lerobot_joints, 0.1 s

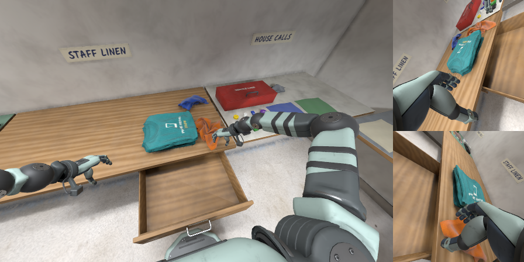R joints 107 52 40 88 17 -19 -96, 541 -273 915, 0 0 -100, 62 78 0, 57, tips 13 5 105, 18 73 105, 3 75 105, -10 75 102. L joints 157 56 6 125 20 0 -66, 452 281 1025, 1 0 -100, -88 48 -1, 71, tips 12 2 104, 18 -81 106, 3 -81 105, -11 -81 102. Torso joints 797. Base. Head -15 48. Camera 131 -20 1529, 64 -17 -75, -26 -97 0
{"right_j1.pos": 107.4, "right_j2.pos": 51.7, "right_j3.pos": 40.5, "right_j4.pos": 88.0, "right_j5.pos": 16.9, "right_j6.pos": -19.0, "right_j7.pos": -95.6, "right_grip.pos": 70, "right_thumb_x.pos": 12.7, "right_thumb_y.pos": 4.6, "right_thumb_z.pos": 104.6, "right_index_x.pos": 17.7, "right_index_y.pos": 73.2, "right_index_z.pos": 105.3, "right_middle_x.pos": 3.4, "right_middle_y.pos": 74.6, "right_middle_z.pos": 105.2, "right_ring_x.pos": -10.2, "right_ring_y.pos": 74.8, "right_ring_z.pos": 102.3, "left_j1.pos": 157.1, "left_j2.pos": 55.6, "left_j3.pos": 5.5, "left_j4.pos": 124.8, "left_j5.pos": 19.8, "left_j6.pos": 0.5, "left_j7.pos": -65.9, "left_grip.pos": 87, "left_thumb_x.pos": 12.4, "left_thumb_y.pos": 2.2, "left_thumb_z.pos": 104.4, "left_index_x.pos": 17.7, "left_index_y.pos": -81.1, "left_index_z.pos": 105.6, "left_middle_x.pos": 3.2, "left_middle_y.pos": -80.7, "left_middle_z.pos": 105.3, "left_ring_x.pos": -10.8, "left_ring_y.pos": -81.1, "left_ring_z.pos": 102.2, "t1.pos": 797.2, "forward.pos": 0.0, "left.pos": 0.0, "turn_left.pos": 0.0, "pan.pos": -15.1, "tilt.pos": 48.0}

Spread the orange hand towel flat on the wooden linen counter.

{"right_j1.pos": 102.7, "right_j2.pos": 47.3, "right_j3.pos": 41.2, "right_j4.pos": 81.2, "right_j5.pos": 13.9, "right_j6.pos": -22.5, "right_j7.pos": -96.4, "right_grip.pos": 69, "right_thumb_x.pos": 12.2, "right_thumb_y.pos": 4.6, "right_thumb_z.pos": 104.6, "right_index_x.pos": 17.7, "right_index_y.pos": 73.1, "right_index_z.pos": 105.3, "right_middle_x.pos": 3.4, "right_middle_y.pos": 73.0, "right_middle_z.pos": 105.2, "right_ring_x.pos": -10.3, "right_ring_y.pos": 74.8, "right_ring_z.pos": 102.3, "left_j1.pos": 157.1, "left_j2.pos": 55.5, "left_j3.pos": 5.6, "left_j4.pos": 124.8, "left_j5.pos": 19.9, "left_j6.pos": 0.4, "left_j7.pos": -65.8, "left_grip.pos": 87, "left_thumb_x.pos": 12.5, "left_thumb_y.pos": 2.1, "left_thumb_z.pos": 104.4, "left_index_x.pos": 17.7, "left_index_y.pos": -80.7, "left_index_z.pos": 105.6, "left_middle_x.pos": 3.3, "left_middle_y.pos": -81.0, "left_middle_z.pos": 105.2, "left_ring_x.pos": -10.8, "left_ring_y.pos": -81.1, "left_ring_z.pos": 102.2, "t1.pos": 797.2, "forward.pos": -0.1, "left.pos": 0.1, "turn_left.pos": 0.0, "pan.pos": -15.1, "tilt.pos": 47.9}
